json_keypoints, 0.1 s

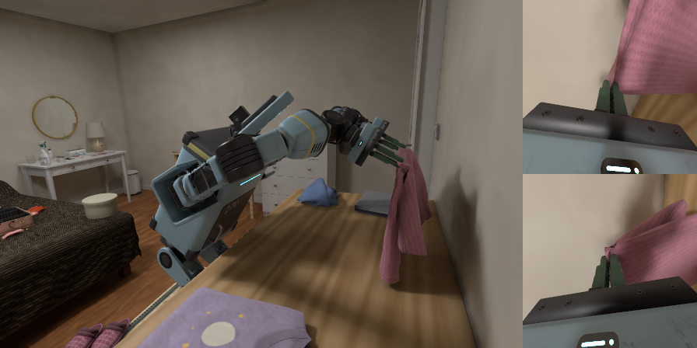R 690 -114 1166, 89 0 -46, -46 0 -89, 5. L 697 113 1169, 88 1 -47, -47 0 -88, 3. Base. Camera 691 -963 1333, -42 87 -24, 90 43 -4
{"right": {"points": [583.5, -114.7, 1221.8, 695.5, -114.2, 1177.0, 684.1, -114.3, 1155.2]}, "left": {"points": [591.2, 112.0, 1225.4, 691.8, 112.6, 1159.0, 702.8, 112.7, 1179.7]}, "base": [0.0, 0.0, 0.000]}

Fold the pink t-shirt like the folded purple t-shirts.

{"right": {"points": [583.2, -114.6, 1221.8, 694.2, -114.2, 1175.1, 684.9, -114.2, 1157.3]}, "left": {"points": [591.0, 112.1, 1225.5, 692.4, 112.7, 1160.4, 702.0, 112.8, 1178.7]}, "base": [-1.0, -3.6, 0.000]}
